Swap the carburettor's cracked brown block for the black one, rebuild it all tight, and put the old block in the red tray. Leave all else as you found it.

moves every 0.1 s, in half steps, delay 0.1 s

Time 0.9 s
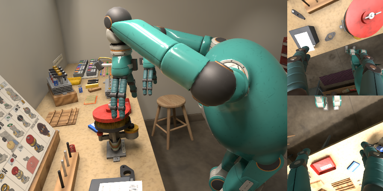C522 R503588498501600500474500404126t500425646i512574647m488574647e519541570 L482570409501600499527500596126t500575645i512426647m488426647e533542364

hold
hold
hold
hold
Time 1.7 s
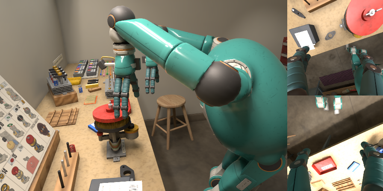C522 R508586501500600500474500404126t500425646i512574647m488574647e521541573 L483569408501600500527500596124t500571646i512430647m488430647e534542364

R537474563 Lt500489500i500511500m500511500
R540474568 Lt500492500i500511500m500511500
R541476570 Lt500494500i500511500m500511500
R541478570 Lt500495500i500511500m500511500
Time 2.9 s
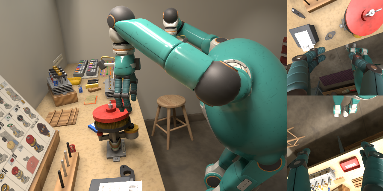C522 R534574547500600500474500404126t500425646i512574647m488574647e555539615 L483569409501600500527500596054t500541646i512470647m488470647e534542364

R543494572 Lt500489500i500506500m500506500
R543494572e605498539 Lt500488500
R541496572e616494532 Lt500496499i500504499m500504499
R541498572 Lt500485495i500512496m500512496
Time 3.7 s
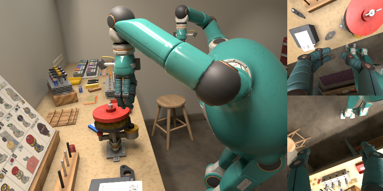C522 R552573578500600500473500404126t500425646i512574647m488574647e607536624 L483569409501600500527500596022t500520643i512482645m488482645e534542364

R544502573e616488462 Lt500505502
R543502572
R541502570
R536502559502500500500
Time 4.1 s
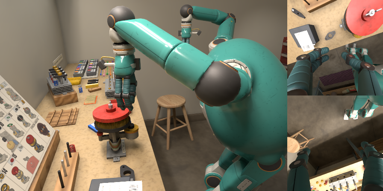C522 R561573594500600499473499404126t500425646i512574647m488574647e630534615 L483569409501600500527500596031t500525645i512477647m488477647e534542364

R527502543
R512500524
hold
R500500500
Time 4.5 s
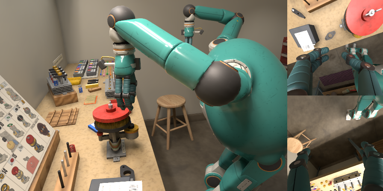C522 R565574600500600500473500404126t500425646i512574647m488574647e636534612 L483569409501600500527500596031t500525645i512476647m488476647e534542364

hold
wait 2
L500500500500498500500
L500502500500494500500
L498502500502492500500
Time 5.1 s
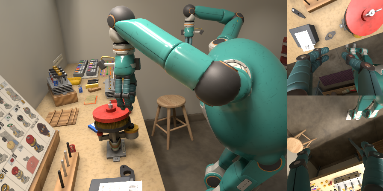C522 R565574600500600500473500404126t500425646i512574647m488574647e636534612 L483569409501600500526500597031t500525645i512476647m488476647e534542364

L498502500502490500500
L498502500502488500500
L498502500502486500500
L496502501502484500500e497510497
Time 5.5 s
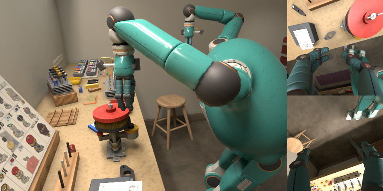C522 R565574600500600500473500404126t500425646i512574647m488574647e636534612 L483570409501600501518499598031t500525645i512476647m488476647e534542364

L496502501504482499500
L497502503504480499500
L497504503504478499500e494510500
L495504503504476499500
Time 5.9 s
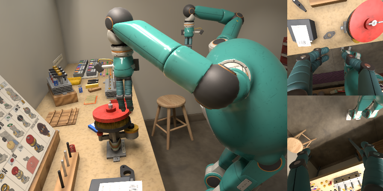C522 R565574600500600500473500404126t500425646i512574647m488574647e636534612 L482571409501600503503496600031t500525645i512476647m488476647e533544363

L493504506503474497500e490510501
L494504508503472497500e488508503
L492502510503472497500e488508503
L492504510503472497500e488510503
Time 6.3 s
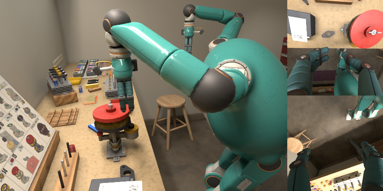C522 R565574600500600500473500404126t500425646i512574647m488574647e636534612 L481571411502600506483494598031t500525645i512476647m488476647e530546364

L493502512503470497500e488508503
L493504514505470495500e486508503
L492500517503470495500e483506506
L490502519503468495500e482504509
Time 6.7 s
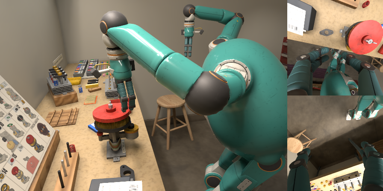C522 R565573600500600500473500404126t500425646i512574647m488574647e636534612 L479572414503599510461492592031t500525645i512476647m488476647e527547365

L491502521503468495500e484502508
L491498521503468495500e484502508
L493496522500468494500e480500511
L494496524500470494500e479496514
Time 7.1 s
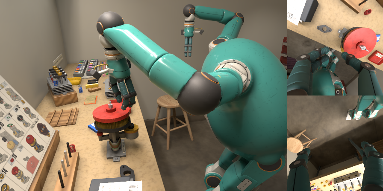C522 R565574600500600500473500404126t500425646i512574647m488574647e636534612 L477572419504599512440493580031t500525645i512476647m488476647e523548367

L492494525499470496500e483492513
L492492525499468496500e483492513
L494492524499468494500e485490512
L496490524499470494500e485486514
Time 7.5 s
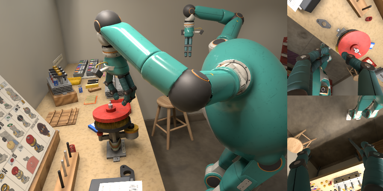C522 R565574600500600500473500404126t500425646i512574647m488574647e636534612 L476570424505599512423496563031t500525645i512476647m488476647e519546370

L496490524497470497500e485486514
L496488524495470497500e484484517
L497486521495472497500e487480516
L499486519495472497500e489480515
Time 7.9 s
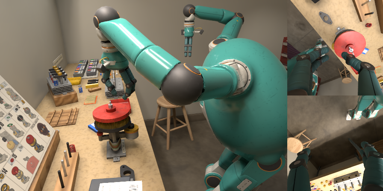C522 R565574600500600500473500404126t500425646i512574647m488574647e636534612 L475568429506599510410501544031t500525645i512476647m488476647e516543373

L499484519496472499500e493480512
R500500500 L500486516496472499500e495480512
L500486515496474499500e495482512
L500486515496476501500e497480511
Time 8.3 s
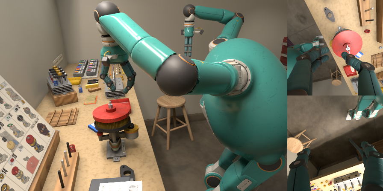C522 R565574600500600500473500404126t500425646i512574647m488574647e636534612 L475565433505600507403503524031t500525645i512476647m488476647e514538376

L501484512494476501500e499478511
L502484510494476501500e499478511
L502486508496478501500e500482508
L502488508496480501500e503482505
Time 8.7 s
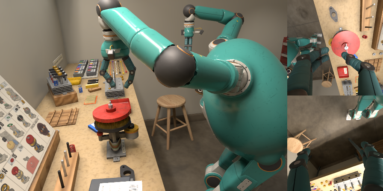C522 R565574600500600500473500404126t500425646i512574647m488574647e636534612 L475561436502600504400502506031t500525645i512476647m488476647e514534378

L501490506496482501500e500484508
L501488506496486501500e501486506
L501490504498486500500e501488506
L500492502499488502500e503490503
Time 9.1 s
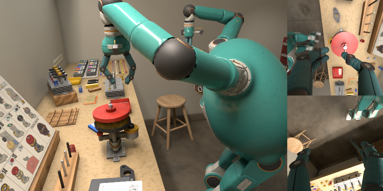C522 R565574600500600500473500404126t500425646i512574647m488574647e636534612 L475559437501600501400501493031t500525645i512476647m488476647e514530380

L500494502499490502500e502492501
L502494501498494500500
L502498501498496500500
L500500500
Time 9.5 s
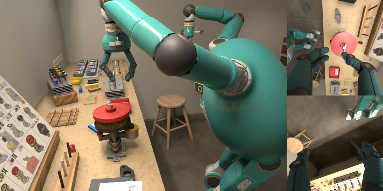C522 R565574600500600500473500404126t500425646i512574647m488574647e636534612 L475557437500600500401500487031t500525645i512476647m488476647e514529380

L500498500500498500500
hold
L500500500
hold
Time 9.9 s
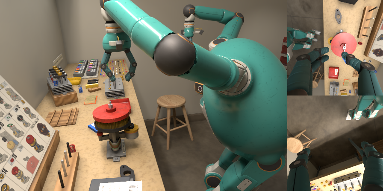C522 R565574600500600500473500404126t500425646i512574647m488574647e636534612 L475557437500600500401500485031t500525645i512476647m488476647e514529380

L496502501
L484508504
L469516506
L457534509
L452548512498500500500
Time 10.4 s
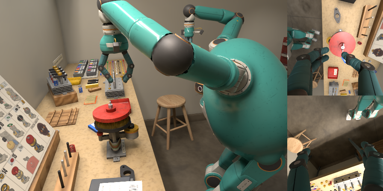C522 R565574600500600500473500404126t500425646i512574647m488574647e636534612 L471560438500600500401500485031t500525645i512476647m488476647e511530382

L461546510
L475538506e492502508
L486526502500500500500
L494514501
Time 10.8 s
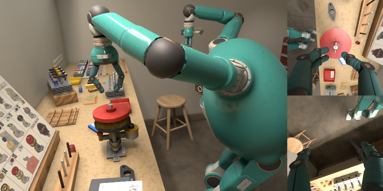C522 R565574600500600500473500404126t500425646i512574647m488574647e636534612 L463570440501600499401500485031t500525645i512476647m488476647e509531384

hold
L498502500
hold
hold
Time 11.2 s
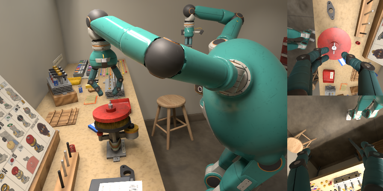C522 R565574600500600500473500404126t500425646i512574647m488574647e636534612 L463571440500600499401500486031t500525645i512476647m488476647e509531384

L502520500500502500500
L502538501500504500500
L500546500
L500542500
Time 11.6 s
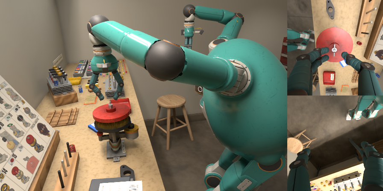C522 R565574600500600500473500404126t500425646i512574647m488574647e636534612 L463577440500600499401500487031t500525645i512476647m488476647e509533383

L500532500
L500520500
hold
hold
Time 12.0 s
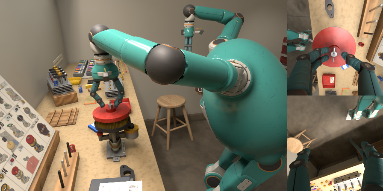C522 R565574600500600500473500404126t500425646i512574647m488574647e636534612 L463582440501600499401500487031t500525645i512476647m488476647e509535382

hold
Lt500495500i500505500m500505500
L500500500
Lt500495500i500505500m500505500
Lt500495500i500505500m500505500
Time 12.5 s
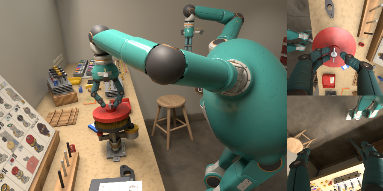C522 R565574600500600500473500404126t500425646i512574647m488574647e636534612 L463582440500600499401500487023t500521645i512481647m488481647e509535382

Lt500495500i500505500m500505500
Lt500495500i500505500m500505500
Lt500495500i500505500m500505500
Lt500495500i500505500m500505500
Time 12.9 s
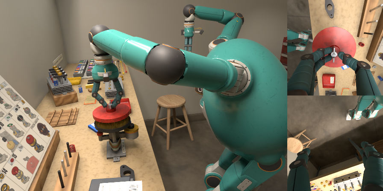C522 R565574600500600500473500404126t500425646i512574647m488574647e636534612 L463582440500600499401500487012t500515645i512486647m488486647e509535382

Lt500495500i500505500m500505500
Lt500500501i500503500m500506500
Lt500492496i500507497m500507497
Lt500482491i500514494m500513494
Lt500475485i500519490m500518490
Lt500477487
